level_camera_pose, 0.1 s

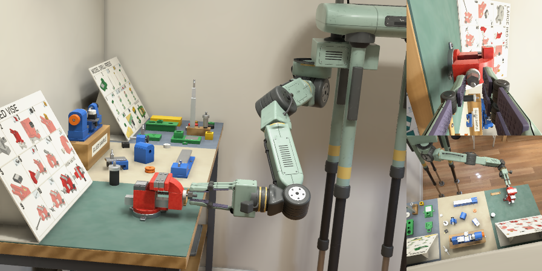R 7 495 1375, -100 0 9, 0 -100 6, 25. Base. Camera 1355, 1 24 97, 100 -4 0
R502624594400500509500400506025 B500500500

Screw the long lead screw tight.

R502624594400500509496408461025
